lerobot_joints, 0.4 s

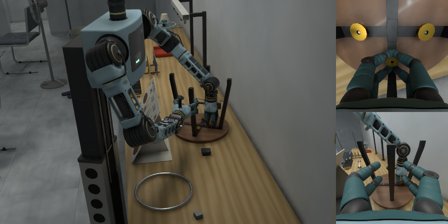R joints 23 11 -90 81 26 19 88, 266 232 250, 16 99 0, 99 -16 0, 46, tips 19 -31 131, 19 31 131, -19 31 131, -19 -31 131. L joints 17 59 -59 76 -118 50 98, 353 416 44, 0 0 -100, 17 99 0, 0, tips 20 3 130, 19 -3 131, -19 -3 131, -19 4 131. Torso joints 917. Base. Camera 531 -1342 1025, -20 87 -46, 98 20 -5
{"right_j1.pos": 22.6, "right_j2.pos": 11.2, "right_j3.pos": -89.6, "right_j4.pos": 80.6, "right_j5.pos": 26.3, "right_j6.pos": 18.9, "right_j7.pos": 87.8, "right_grip.pos": 41, "right_thumb_x.pos": 18.5, "right_thumb_y.pos": -31.1, "right_thumb_z.pos": 131.0, "right_index_x.pos": 18.6, "right_index_y.pos": 30.9, "right_index_z.pos": 131.1, "right_middle_x.pos": -18.6, "right_middle_y.pos": 30.6, "right_middle_z.pos": 130.9, "right_ring_x.pos": -18.6, "right_ring_y.pos": -30.8, "right_ring_z.pos": 131.2, "left_j1.pos": 17.2, "left_j2.pos": 58.5, "left_j3.pos": -59.0, "left_j4.pos": 76.0, "left_j5.pos": -117.7, "left_j6.pos": 49.5, "left_j7.pos": 97.6, "left_grip.pos": 0, "left_thumb_x.pos": 19.6, "left_thumb_y.pos": 2.7, "left_thumb_z.pos": 130.4, "left_index_x.pos": 18.6, "left_index_y.pos": -3.4, "left_index_z.pos": 130.8, "left_middle_x.pos": -18.6, "left_middle_y.pos": -2.5, "left_middle_z.pos": 130.7, "left_ring_x.pos": -18.6, "left_ring_y.pos": 4.0, "left_ring_z.pos": 130.6, "t1.pos": 917.4, "forward.pos": 0.0, "left.pos": 0.0, "turn_left.pos": 0.0}

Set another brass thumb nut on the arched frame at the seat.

{"right_j1.pos": 22.5, "right_j2.pos": 11.2, "right_j3.pos": -89.5, "right_j4.pos": 80.7, "right_j5.pos": 26.2, "right_j6.pos": 18.9, "right_j7.pos": 87.7, "right_grip.pos": 41, "right_thumb_x.pos": 18.5, "right_thumb_y.pos": -31.2, "right_thumb_z.pos": 131.0, "right_index_x.pos": 18.6, "right_index_y.pos": 30.4, "right_index_z.pos": 131.2, "right_middle_x.pos": -18.6, "right_middle_y.pos": 30.4, "right_middle_z.pos": 131.7, "right_ring_x.pos": -18.6, "right_ring_y.pos": -30.4, "right_ring_z.pos": 131.5, "left_j1.pos": 17.0, "left_j2.pos": 58.8, "left_j3.pos": -59.0, "left_j4.pos": 76.3, "left_j5.pos": -117.8, "left_j6.pos": 49.4, "left_j7.pos": 97.8, "left_grip.pos": 23, "left_thumb_x.pos": 18.5, "left_thumb_y.pos": 24.1, "left_thumb_z.pos": 131.4, "left_index_x.pos": 18.6, "left_index_y.pos": -24.3, "left_index_z.pos": 131.8, "left_middle_x.pos": -18.6, "left_middle_y.pos": -24.2, "left_middle_z.pos": 131.6, "left_ring_x.pos": -18.6, "left_ring_y.pos": 23.6, "left_ring_z.pos": 131.6, "t1.pos": 917.4, "forward.pos": -0.1, "left.pos": 0.1, "turn_left.pos": 0.0}
